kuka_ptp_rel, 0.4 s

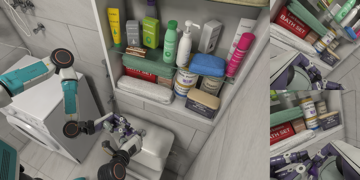R joints 66 46 -85 115 -151 30 -68, 506 32 1027, -1 82 -58, 100 2 0, 20, tips 13 30 121, 23 64 123, 5 67 123, -8 29 64, -17 31 56. L joints 82 37 -119 130 -18 -91 -165, 500 40 1062, 72 -66 -20, -67 -74 3, 9, tips 14 -38 120, 24 -61 123, 5 -62 123, -8 -28 64, -17 -31 56. Torso joints 479. Camera 465 -319 1755, 16 61 -78, 94 -32 -6

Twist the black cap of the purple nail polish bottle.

R: GRIP(5.5)
L: PTP_REL {A1 -2.75, A2 -4.55, A3 3.53, A4 -1.16, A5 3.95, A6 -10.33, A7 -0.31}
L: GRIP(0.0)
